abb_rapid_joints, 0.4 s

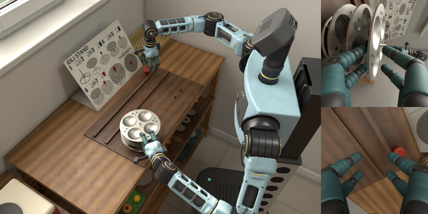R joints 83 57 -82 80 -95 90 -102, 541 -359 137, 2 0 -100, 57 -82 1, 43, tips 19 -30 131, 19 30 131, -19 30 131, -19 -30 131. L joints -2 37 -14 117 -93 41 -52, 478 89 126, 50 -83 -26, 14 -22 97, 24, tips 18 20 131, 19 -20 131, -19 -20 131, -19 20 131. Torso joints 685. Base. Camera 304 780 1127, 11 -65 -75, -99 -16 0
T_ROB_R: MoveAbsJ [83.1,56.6,-82.5,79.8,-94.8,90.0,-102.2], vmax, fine, tool0;
T_ROB_R: g_MoveTo 43.3;
T_ROB_R: Set_thumb [18.6,-29.7,131.4];
T_ROB_R: Set_index [18.6,29.8,131.3];
T_ROB_R: Set_middle [-18.6,29.7,131.4];
T_ROB_R: Set_ring [-18.6,-29.6,131.4];
T_ROB_L: MoveAbsJ [-2.2,37.0,-14.5,116.6,-93.2,40.7,-52.3], vmax, fine, tool0;
T_ROB_L: g_MoveTo 23.6;
T_ROB_L: Set_thumb [18.4,19.8,130.8];
T_ROB_L: Set_index [18.6,-20.0,130.8];
T_ROB_L: Set_middle [-18.6,-20.2,131.0];
T_ROB_L: Set_ring [-18.6,19.8,130.7];
Set_torso [684.9];
Set_base [0.0,0.0,0.0];

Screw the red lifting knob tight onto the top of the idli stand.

T_ROB_R: MoveAbsJ [79.8,49.4,-83.2,56.7,-95.1,85.4,-116.1], vmax, fine, tool0;
T_ROB_R: g_MoveTo 43.8;
T_ROB_R: Set_thumb [18.6,-29.9,131.4];
T_ROB_R: Set_index [18.6,30.1,131.4];
T_ROB_R: Set_middle [-18.6,30.0,131.4];
T_ROB_R: Set_ring [-18.6,-29.9,131.4];
T_ROB_L: MoveAbsJ [-7.7,44.7,-8.2,122.4,-91.9,42.8,-47.7], vmax, fine, tool0;
T_ROB_L: Set_thumb [18.4,19.9,130.4];
T_ROB_L: Set_index [18.6,-20.1,130.7];
T_ROB_L: Set_middle [-18.6,-20.3,131.5];
T_ROB_L: Set_ring [-18.6,20.5,130.8];
